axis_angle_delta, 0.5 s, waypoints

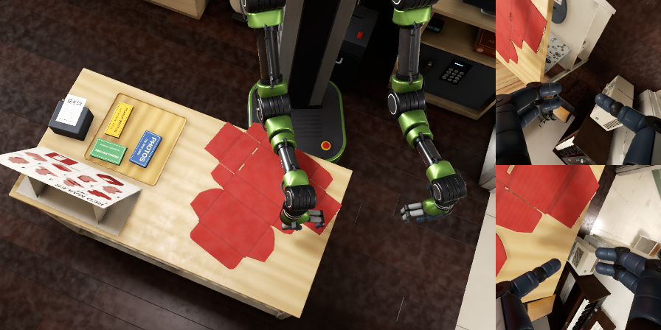R 686 -70 910, 13 51 -85, -12 86 49, 45, tips 0 -32 129, 12 30 130, -12 30 130. L 674 270 911, 17 -49 -85, 6 87 -49, 45, tips 0 31 129, 12 -30 130, -12 -30 130. Base. Camera 1027 -308 2548, -32 2 -95, 3 100 1

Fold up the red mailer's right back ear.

right position: 0.0 -0.1 0.0; gripper: 4.5; thumb: 0.0 0.0 0.1; index: 0.0 0.1 0.1; middle: 0.0 0.1 0.1
left position: 0.0 -0.1 0.0; gripper: 4.5; thumb: 0.0 0.0 0.0; index: 0.0 0.0 0.0; middle: 0.0 0.0 0.0
base: -1.1 1.6 -5.2
